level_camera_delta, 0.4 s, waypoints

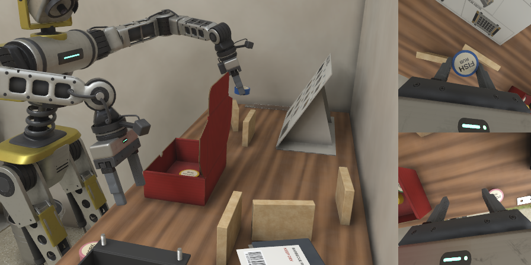R -143 402 757, 25 96 -8, -31 0 -95, 78. L 148 347 1408, 37 93 2, 4 1 -100, 55. Base. Camera 515, 0 34 94, 100 0 0

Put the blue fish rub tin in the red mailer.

R431527436500503502500 L459477413500507502490 B500500500
